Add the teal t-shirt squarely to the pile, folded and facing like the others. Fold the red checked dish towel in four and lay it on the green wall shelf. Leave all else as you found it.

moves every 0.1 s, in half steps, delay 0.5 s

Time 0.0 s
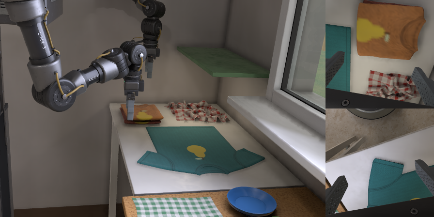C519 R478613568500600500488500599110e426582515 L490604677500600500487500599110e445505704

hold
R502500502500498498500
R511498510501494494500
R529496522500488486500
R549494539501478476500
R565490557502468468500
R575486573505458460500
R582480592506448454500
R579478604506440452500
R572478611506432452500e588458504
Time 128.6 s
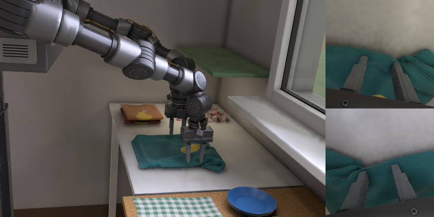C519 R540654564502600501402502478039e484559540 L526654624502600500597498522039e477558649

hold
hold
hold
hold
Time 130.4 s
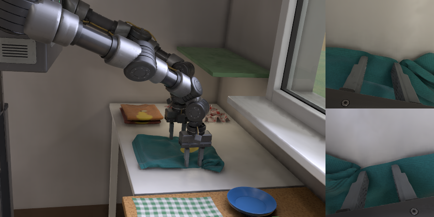C519 R539658564503600501402503478039e486559538 L526658624502600500597499522035e477560645

hold
hold
R502506500500500498494 L500504500500500500493
hold
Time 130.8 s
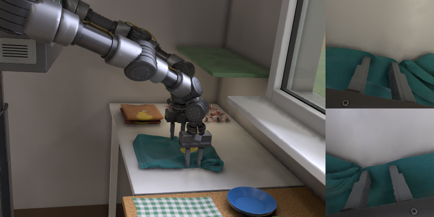C519 R539658564503600501402503478026e486558538 L526658624501600499597499522027e477560645

hold
hold
R500506498498500500493 L500504502502500502494
hold
R500506500500500500500 L500504500500500500500
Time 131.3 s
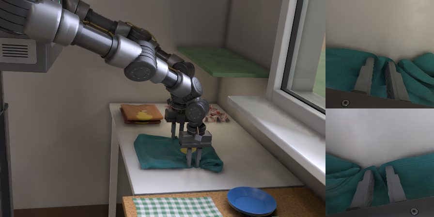C519 R539658564503600501402503478021e486559538 L526658623501600499598499522020e477560645

hold
hold
hold
R500506498500500500495 L502504502500500500495
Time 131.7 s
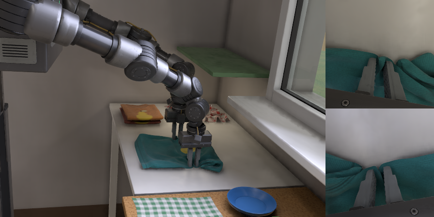C519 R539658564503600501402503478014e486558538 L526658623500600500598500522014e477560644

hold
hold
hold
hold
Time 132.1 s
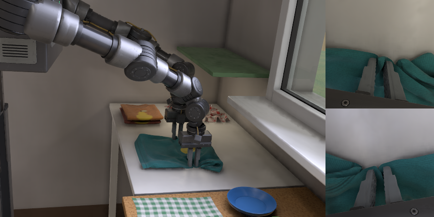C519 R539658564503600501402503479014e486558537 L526658623501600499598499522014e477560645

hold
hold
hold
R502506500498500500495 L500504500502500500495
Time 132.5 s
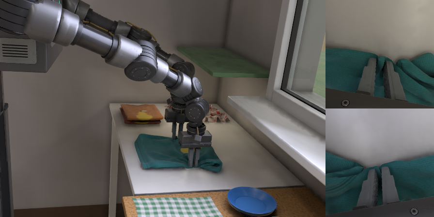C519 R539658564503600501402503479009e486558537 L526658623501600499598499522014e477561645

hold
hold
R500506500
hold
hold
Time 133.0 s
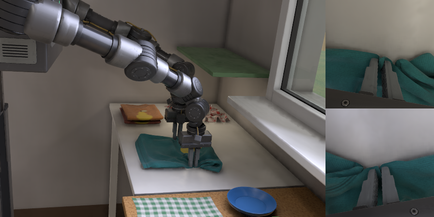C519 R539658564503600501402503479008e486559538 L526658624501600499598499522004e477560645

hold
hold
hold
hold
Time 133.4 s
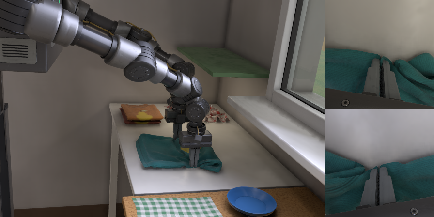C519 R539658564503600500402503479002e485559538 L526658623501600500598499522004e477560645

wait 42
R498488498500500498500 L498488500501500496500
R498470498501500496500 L496470499501500490500
R498454498503500494500 L496452501502500486500
R496448499503500492500e541446437 L494448501502500488500
R496440497503500490500 L492444501501500490500
R494440497501500492500 L494442501503500492500
R496438497501500492500 L496440501503500492500
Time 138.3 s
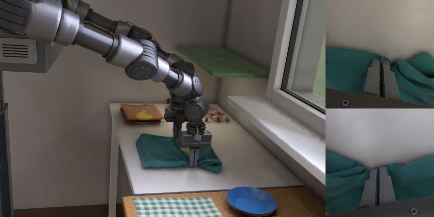C519 R539656563504600501402504479002e489554534 L526656623504600501598496522004e476559650

R494440499503500492500 L496442499501500492500
R496440497503500492500 L496440499501500492500e503458525
R494440497501500492500 L496440499501500492500e507444521
R496440499501500492500 L496440499503500492500e510440514
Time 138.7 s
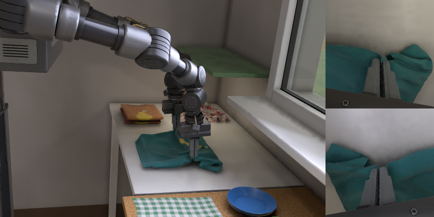C519 R539645563510599502403511479002e497543522 L525645624512599502597488522004e475555660

R498442500501500492500 L496440499503500494500e506442515
R500442500503500492500 L498440500501500494500e507438511
R500440498503500492500 L500440500501500492500e505436511
R500440500501500492500 L500440500503500492500e503438508
